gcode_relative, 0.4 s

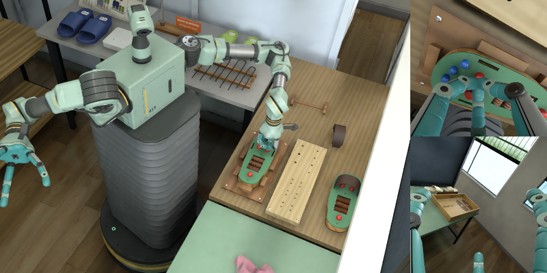R 205 -623 1341, 77 -63 -7, -64 -77 -1, 142, tips 0 -82 147, 71 41 147, -71 41 147. L 431 269 890, 0 0 -100, 95 -32 0, 0, tips 0 6 145, 6 -4 145, -5 -4 146. Base. Camera 964 -829 2268, -41 52 -75, 76 65 4

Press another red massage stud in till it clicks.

T1 G91 G1 X0.9 Y1.6 Z0.6
T2 G91 G1 X9.4 Y-56.9 Z19.1 A0.0 B0.0 C0.0 S15.7
T2 M100 (thumb) 0.0 -2.2 -2.1
T2 M100 (index) -3.4 2.2 -3.6
T2 M100 (middle) 3.6 1.8 -4.2
M100 (base) 0.3 0.0 0.0
